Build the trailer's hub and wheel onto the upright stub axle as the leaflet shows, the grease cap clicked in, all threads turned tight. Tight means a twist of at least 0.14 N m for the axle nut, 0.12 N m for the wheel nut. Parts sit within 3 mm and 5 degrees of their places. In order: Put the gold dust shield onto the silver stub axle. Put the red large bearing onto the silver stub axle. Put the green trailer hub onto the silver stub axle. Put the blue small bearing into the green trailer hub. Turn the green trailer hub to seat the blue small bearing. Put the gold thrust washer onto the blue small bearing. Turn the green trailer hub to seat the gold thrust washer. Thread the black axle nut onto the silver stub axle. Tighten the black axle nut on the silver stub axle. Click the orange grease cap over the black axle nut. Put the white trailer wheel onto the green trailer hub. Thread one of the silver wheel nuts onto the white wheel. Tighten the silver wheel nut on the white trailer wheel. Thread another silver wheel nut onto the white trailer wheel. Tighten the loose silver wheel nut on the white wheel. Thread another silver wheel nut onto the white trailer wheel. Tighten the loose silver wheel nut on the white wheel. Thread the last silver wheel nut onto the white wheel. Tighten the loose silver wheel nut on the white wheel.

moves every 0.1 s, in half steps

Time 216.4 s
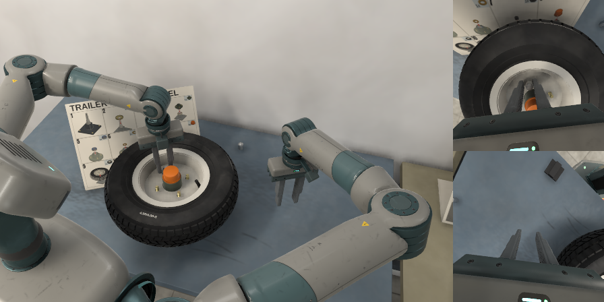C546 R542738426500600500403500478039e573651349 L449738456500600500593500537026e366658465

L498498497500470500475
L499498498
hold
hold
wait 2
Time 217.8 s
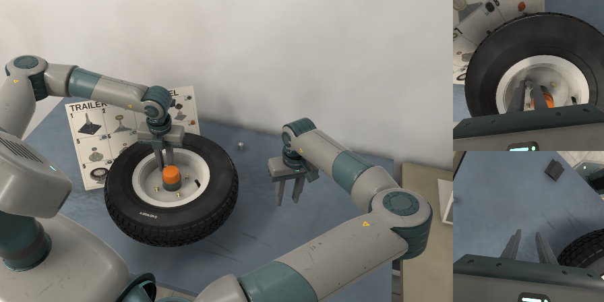C546 R542738426500600500403500478039e573651348 L450738456500600500599500486018e366658465

hold
hold
L495498496500502500510
L495498496500502500507
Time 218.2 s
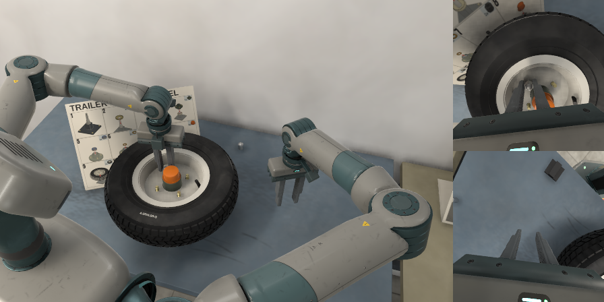C546 R542738426500600500403500478039e573651348 L450738456500600500599500486023e366658465

hold
hold
L500498500500480500500
L499498498500442500500e506498501
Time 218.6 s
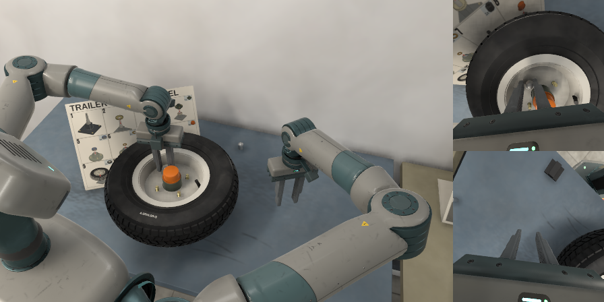C546 R542738426500600500403500478039e573651349 L450738456500600500599500487025e366658465

L496498498500406500500
L495498496500386500500
L495500496500380500500
L496498498500378500500e503504500
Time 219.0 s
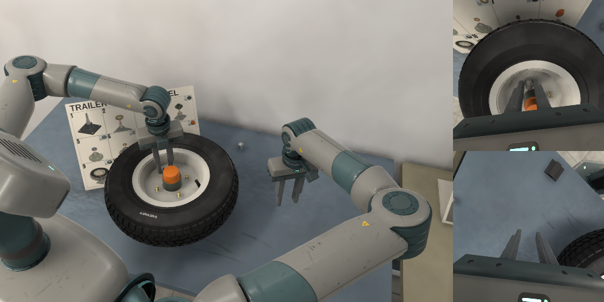C546 R542738426500600500403500478039e573651349 L449738456500600500591500542025e366658465

L496498498500398500500
L498498497500434500500
L498498497500468500475
hold
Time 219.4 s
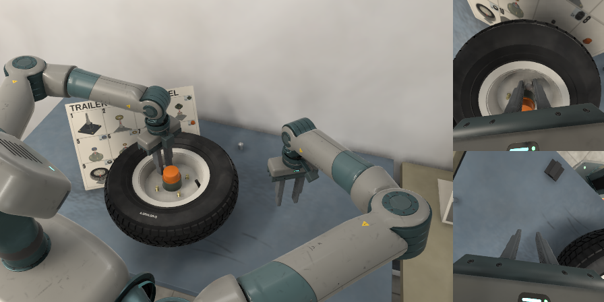C546 R542738426500600500403500478039e573651349 L449738456500600500563500577024e366658465

hold
hold
hold
hold
L500498500500530500500
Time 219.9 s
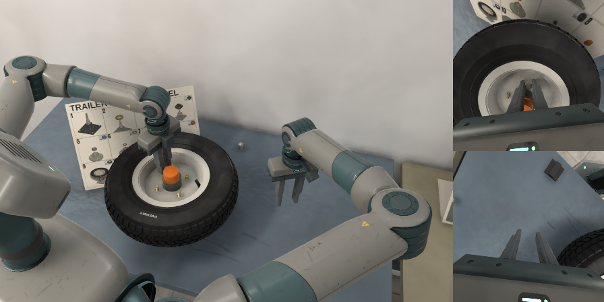C546 R542738426500600500403500478039e573651349 L449738456500600500563500578018e366659465

L500498500500558500500
L500498500500582500500
L500498500500586500500
L499498498500564500500e507496502
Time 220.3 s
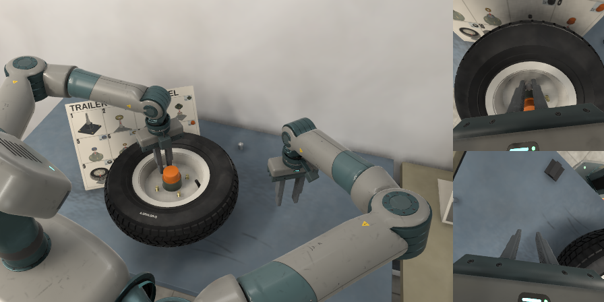C546 R542738426500600500403500478039e573651349 L450738456500600500589500545018e366659465

L499498498
hold
hold
hold
hold
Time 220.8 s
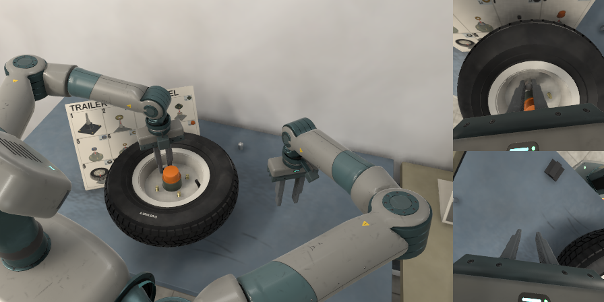C546 R542738426500600500403500478039e573651349 L450738456500600500593500536018e366658465

L498498497500528500500
L499498498500558500500
L499498498500582500500
L499498498500586500500
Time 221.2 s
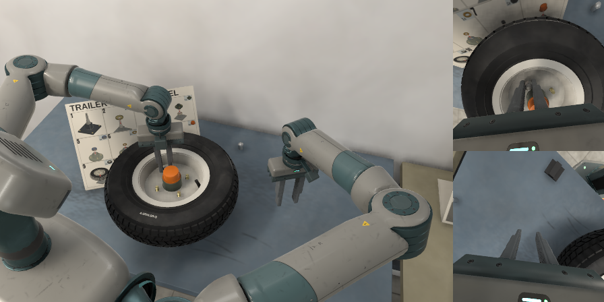C546 R542738426500600500403500478039e573651349 L450738456500600500599500513018e366658465

L498498497500564500500
hold
hold
hold
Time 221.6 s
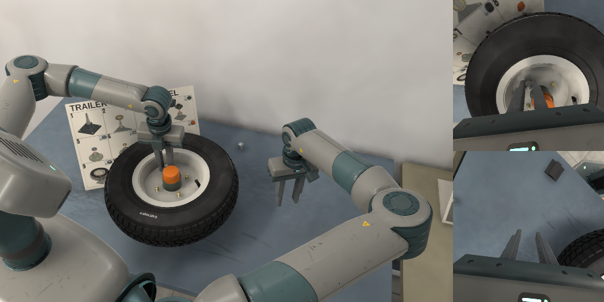C546 R542738426500600500403500478039e573651348 L450738456500600500599500486018e366658465

L496498498500502500500
hold
hold
L495498496500500500510
L495498496500500500507
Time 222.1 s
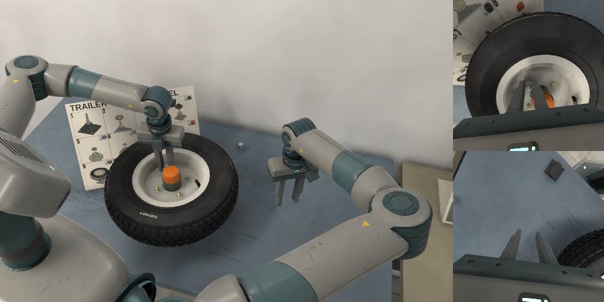C546 R542738426500600500403500478039e573651348 L450738456500600500599500485027e366658465

hold
hold
L500498500500480500500
L499498498500442500500e506498501
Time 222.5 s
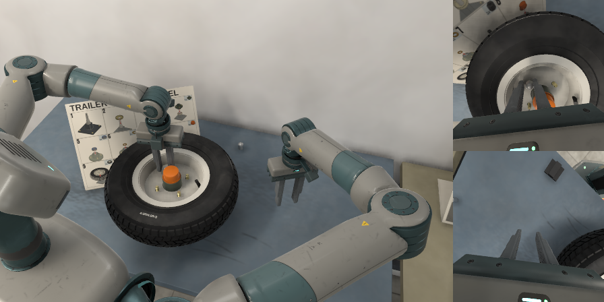C546 R542738426500600500403500478039e573651349 L450738456500600500599500490025e366658465

L496498498500408500500
L496498498500386500500
L495498496500378500500
L496498498500376500500e503504500
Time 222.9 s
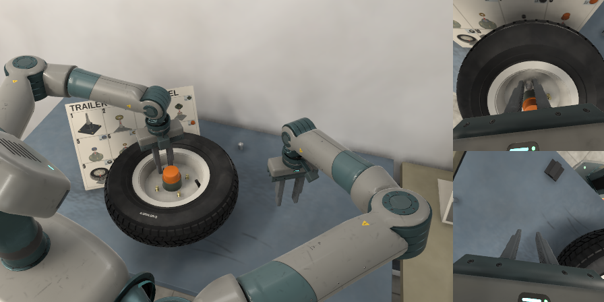C546 R542738426500600500403500478039e573651349 L449738456500600500587500550025e366658465

L496498498500398500500
L498498497500434500500
L498498497500470500475
hold
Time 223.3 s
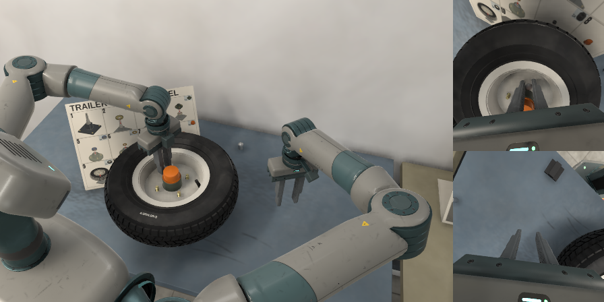C546 R542738426500600500403500478039e573651349 L449738456499600500563501578018e366658465

hold
hold
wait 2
L500498500500528500500
L500498500500558500500
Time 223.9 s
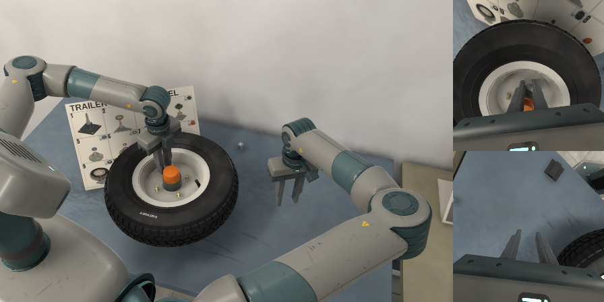C546 R542738426500600500403500478039e573651349 L449738456499600500568501574018e366658465

L500498500500582500500
L502498499500586500500
L500498500500562500500
L499498498500536500500
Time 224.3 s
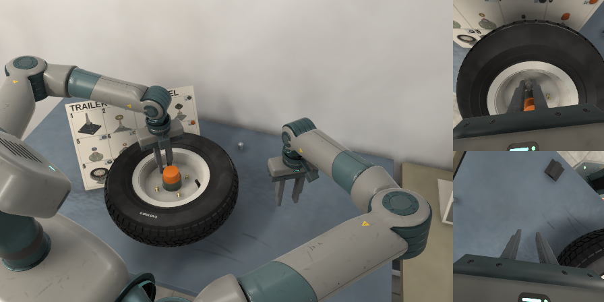C546 R542738426500600500403500478039e573651349 L450738456499600500592501540018e366659465

hold
hold
hold
hold
L499498498500530500500e504496502
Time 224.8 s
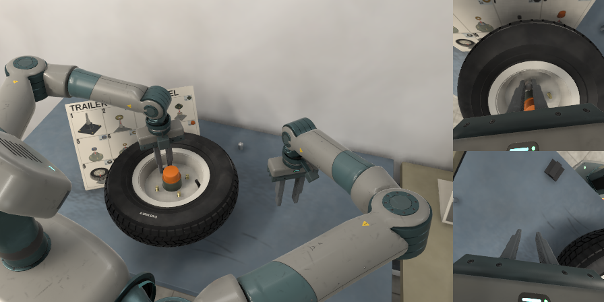C546 R542738426500600500403500478039e573651349 L450738456499600500593500537018e366659465

L499498498500558500500
L500498497500582500500
L500498497500586500500
L498498497500566500500
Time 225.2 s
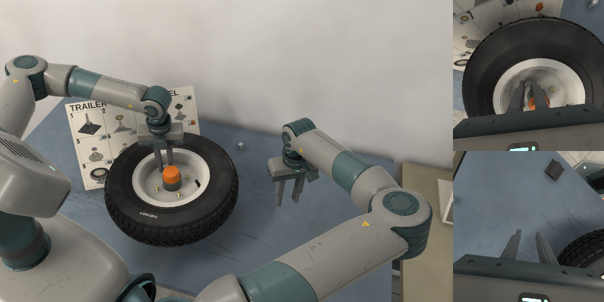C546 R542738426500600500403500478039e573651349 L450738456500600500600500502020e366658465

L498498497500540500500
hold
hold
hold
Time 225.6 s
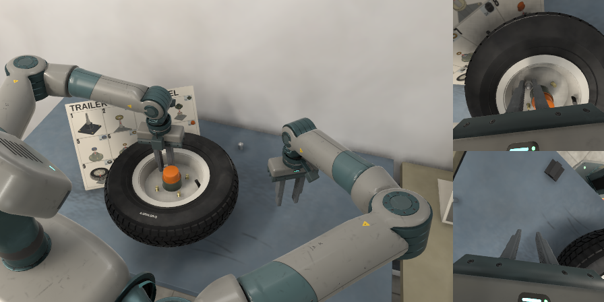C546 R542738426500600500403500478039e573651348 L450738456500600500599500486021e366658465

hold
L496498498501502502510
L496498498501502502506
hold
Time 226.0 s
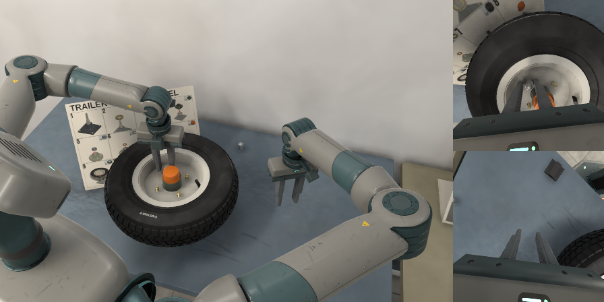C546 R542738426500600500403500478039e573651349 L450738456500600501599500485028e366658465

hold
R499496498500488500500 L499488498
R499490498500466500500 L499468498
R499486498502442499500 L499440498
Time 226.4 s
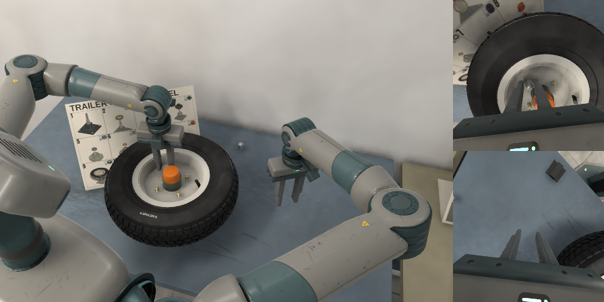C546 R542737426500600499404500472039e573651349 L450737456499600501599501485027e366657465

R499488498502422499500 L499416498e499454498
R499496498500418500500 L498402497e498444497
R499506498500422500500 L494398499e496442495
R499510498500440500500 L490392503e492442493
